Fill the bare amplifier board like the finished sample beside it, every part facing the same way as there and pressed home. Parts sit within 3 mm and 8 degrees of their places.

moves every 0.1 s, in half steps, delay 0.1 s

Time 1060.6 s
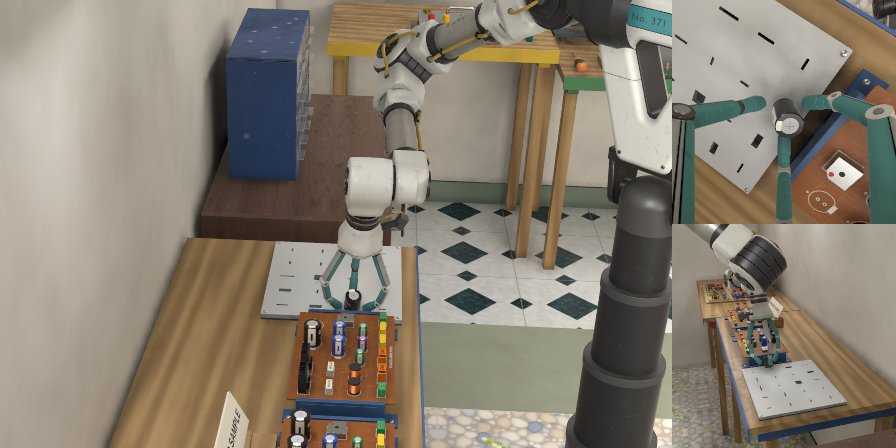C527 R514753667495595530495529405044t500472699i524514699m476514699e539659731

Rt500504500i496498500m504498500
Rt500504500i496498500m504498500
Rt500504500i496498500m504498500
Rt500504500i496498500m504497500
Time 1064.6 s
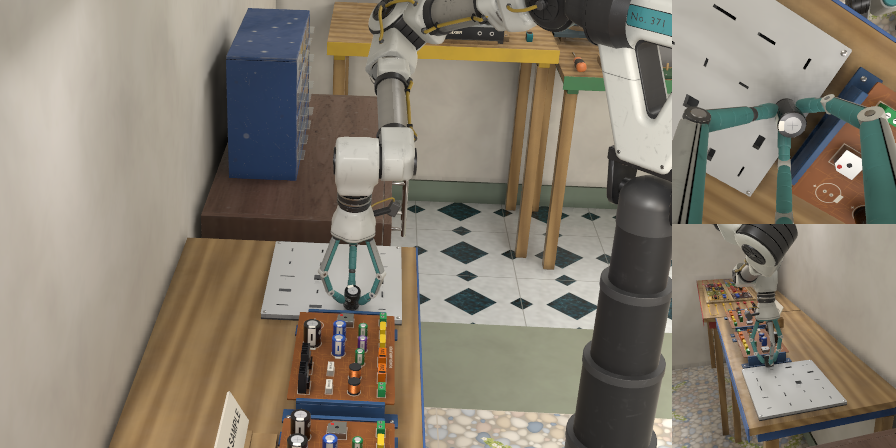C527 R514752669497599514495514401022t500487698i519510699m485509699e537644739

R525498496502492545500
R518498496500496532500t500523491i460480480m537482481
R511498497499498518500
hold
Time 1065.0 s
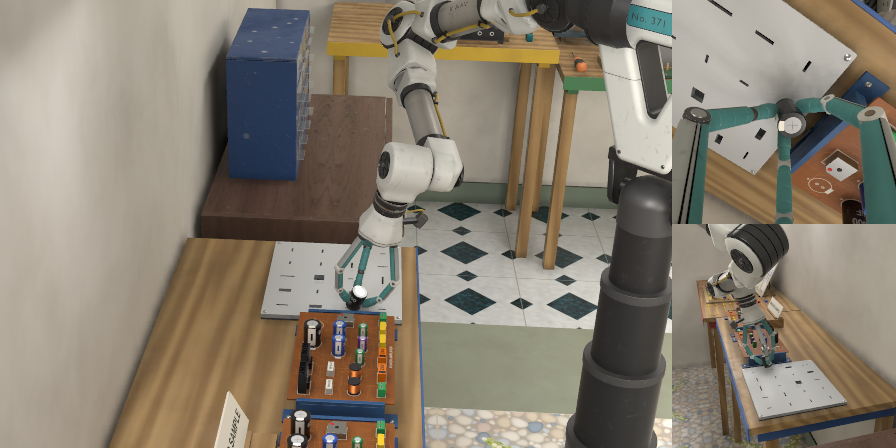C527 R516752668474596515495514401022t500487698i518510699m485509699e542648741

hold
hold
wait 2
R496478495503492499500
R489462491505482496500
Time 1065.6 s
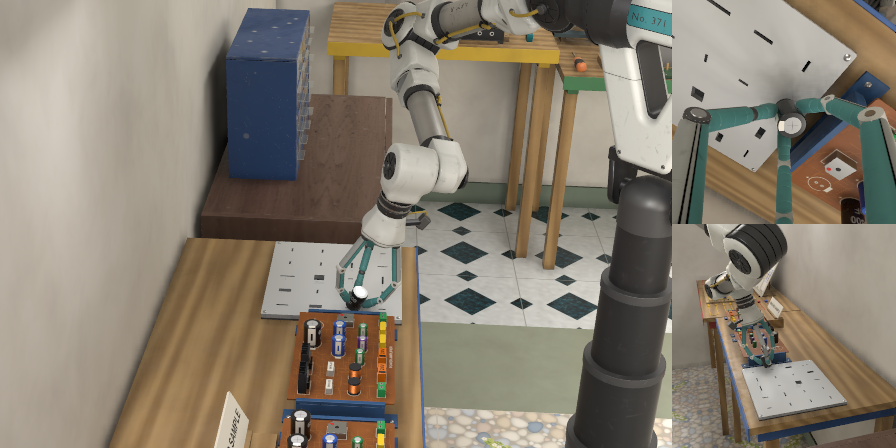C527 R516752668473595514496514401022t500487698i518511699m485509699e543649742

R478452483510460490500
R470454476514438483500
R470458472520416477500
R477462468522402473500
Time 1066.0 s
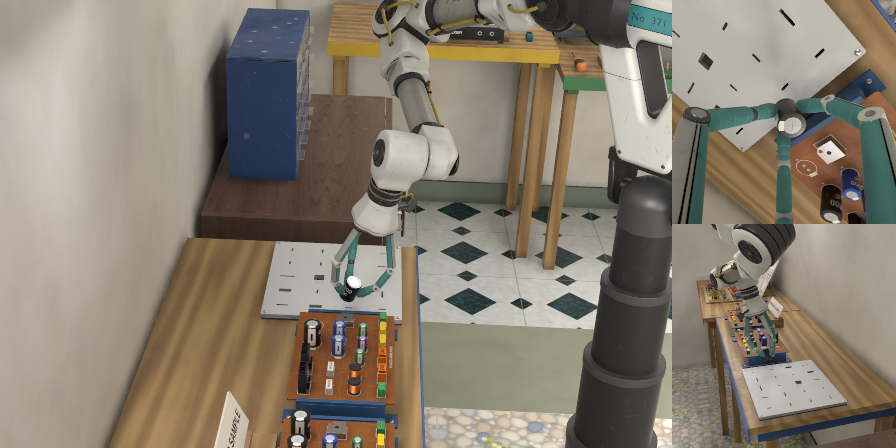C527 R512745666476596514522519404022t500487698i518511699m485509699e538644741

R484468468520394472500t500524491i457479479m541481479
R488474468518390471500t500528489i453476475m545479475
R483480465516390472500t500532486i449473470m549476471
R476486461516390472500t500534485i447472468m551475469
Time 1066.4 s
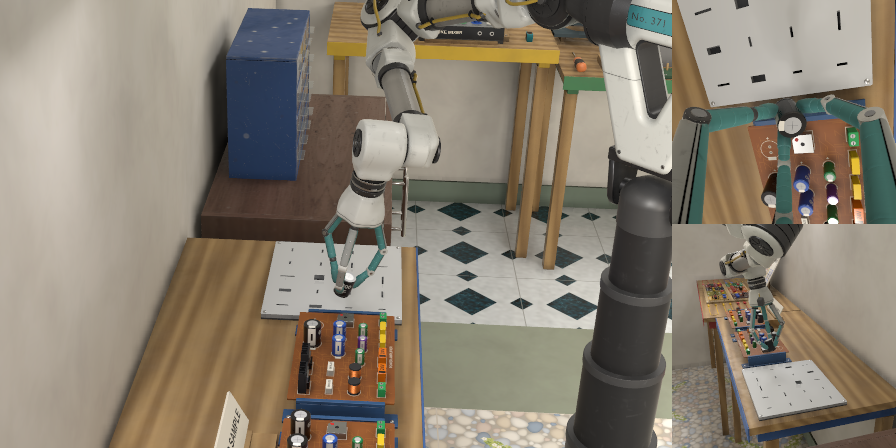C527 R509740660484598513576521438022t500487698i518511699m485509698e533640737

R471490458513388473500
R469492457510388474500
R470494460506388473500
R470498460505388475500
